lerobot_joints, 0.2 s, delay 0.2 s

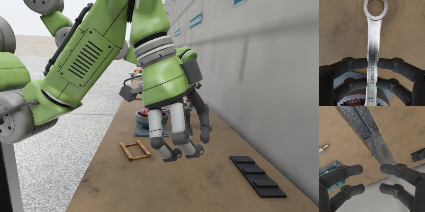R joints 18 19 4 116 117 151 39, 548 -351 197, 40 -14 -91, 48 87 8, 25, tips 18 -21 131, 18 21 130, -18 20 131, -18 -20 131. L joints 7 31 42 19 145 113 -117, 642 257 82, -1 -3 -100, 29 -96 3, 11, tips 19 14 129, 18 -13 129, -18 -14 129, -18 14 130. Torso joints 782. Base. Camera 470 -632 346, 7 96 -26, 100 -6 5
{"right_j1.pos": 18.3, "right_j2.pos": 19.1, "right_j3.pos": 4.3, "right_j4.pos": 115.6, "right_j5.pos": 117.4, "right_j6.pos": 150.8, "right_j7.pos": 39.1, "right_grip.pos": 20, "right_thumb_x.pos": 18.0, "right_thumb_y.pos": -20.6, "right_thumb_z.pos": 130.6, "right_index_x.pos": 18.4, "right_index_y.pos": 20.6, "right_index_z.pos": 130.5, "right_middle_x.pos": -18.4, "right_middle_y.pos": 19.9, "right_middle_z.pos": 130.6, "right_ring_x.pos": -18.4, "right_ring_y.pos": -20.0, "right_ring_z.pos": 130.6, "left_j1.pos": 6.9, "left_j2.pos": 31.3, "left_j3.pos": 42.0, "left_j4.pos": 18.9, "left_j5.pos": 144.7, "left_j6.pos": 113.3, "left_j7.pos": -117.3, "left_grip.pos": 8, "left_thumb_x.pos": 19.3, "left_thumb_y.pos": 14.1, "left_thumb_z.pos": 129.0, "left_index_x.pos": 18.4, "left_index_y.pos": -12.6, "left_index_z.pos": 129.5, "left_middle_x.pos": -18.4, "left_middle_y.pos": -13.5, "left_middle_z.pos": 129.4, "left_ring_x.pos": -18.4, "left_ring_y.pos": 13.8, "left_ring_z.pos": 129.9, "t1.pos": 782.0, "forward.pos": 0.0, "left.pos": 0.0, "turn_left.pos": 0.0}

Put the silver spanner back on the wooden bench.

{"right_j1.pos": 18.3, "right_j2.pos": 19.0, "right_j3.pos": 4.4, "right_j4.pos": 115.8, "right_j5.pos": 117.2, "right_j6.pos": 151.1, "right_j7.pos": 38.8, "right_grip.pos": 20, "right_thumb_x.pos": 18.0, "right_thumb_y.pos": -20.5, "right_thumb_z.pos": 130.6, "right_index_x.pos": 18.4, "right_index_y.pos": 21.2, "right_index_z.pos": 130.4, "right_middle_x.pos": -18.4, "right_middle_y.pos": 20.1, "right_middle_z.pos": 130.7, "right_ring_x.pos": -18.4, "right_ring_y.pos": -20.2, "right_ring_z.pos": 130.4, "left_j1.pos": 8.2, "left_j2.pos": 24.8, "left_j3.pos": 50.9, "left_j4.pos": 21.8, "left_j5.pos": 141.9, "left_j6.pos": 117.8, "left_j7.pos": -116.9, "left_grip.pos": 0, "left_thumb_x.pos": 18.2, "left_thumb_y.pos": 0.8, "left_thumb_z.pos": 121.1, "left_index_x.pos": 17.4, "left_index_y.pos": 9.7, "left_index_z.pos": 115.3, "left_middle_x.pos": -18.4, "left_middle_y.pos": 10.4, "left_middle_z.pos": 112.5, "left_ring_x.pos": -18.4, "left_ring_y.pos": -10.4, "left_ring_z.pos": 114.6, "t1.pos": 781.9, "forward.pos": 0.0, "left.pos": 0.1, "turn_left.pos": 0.0}
